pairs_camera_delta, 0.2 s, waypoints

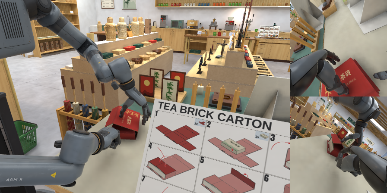R -128 192 679, 13 72 68, 35 -67 65, 0, tips 35 77 94, 29 110 121, 6 40 65, -13 38 60. L -52 91 792, -28 87 40, -96 -27 -9, 83, tips 17 3 124, 28 -97 125, 6 -97 125, -17 -96 121. Base. Camera 473, 1 -92 -40

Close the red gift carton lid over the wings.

R: position x=+4 y=+5 z=+5 rotation rx=-3.4 ry=-0.8 rz=+1.5 thumb thumb_x=+0 thumb_y=+0 thumb_z=+0 index index_x=+0 index_y=+0 index_z=+0 middle middle_x=+0 middle_y=+0 middle_z=+0 ring ring_x=+0 ring_y=+0 ring_z=+0 | L: position x=-7 y=+9 z=+4 rotation rx=+0.0 ry=+0.0 rz=+0.0 grip=+1 thumb thumb_x=+0 thumb_y=+0 thumb_z=+0 index index_x=+0 index_y=+0 index_z=+0 middle middle_x=+0 middle_y=+0 middle_z=+0 ring ring_x=+0 ring_y=+1 ring_z=+0 | base forward=+0 left=+0 turn_left=+0.0
